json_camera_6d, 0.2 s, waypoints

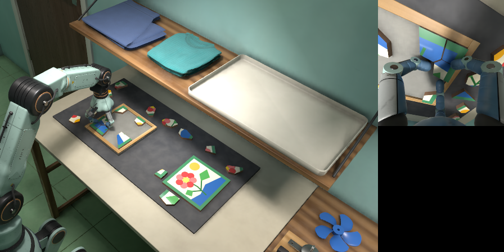R -371 -19 1647, -7 72 69, -66 -55 51, 43, tips 0 -29 132, 28 13 133, -27 13 133. Base. Camera 1178, 7 -72 -69
{"arm": {"position": [-0.371, -0.019, 1.647], "rotation": [-0.748, 0.414, -0.519, -0.660, -0.551, 0.511], "gripper": 0.043, "thumb": [0.000, -0.029, 0.132], "index": [0.028, 0.013, 0.133], "middle": [-0.027, 0.013, 0.133]}, "base": [0.000, 0.000, 0.000]}

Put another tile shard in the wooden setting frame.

{"arm": {"position": [-0.366, -0.028, 1.639], "rotation": [-0.738, 0.422, -0.526, -0.671, -0.545, 0.503], "gripper": 0.048, "thumb": [0.000, -0.031, 0.132], "index": [0.028, 0.016, 0.134], "middle": [-0.028, 0.016, 0.134]}, "base": [0.000, 0.000, 0.000]}
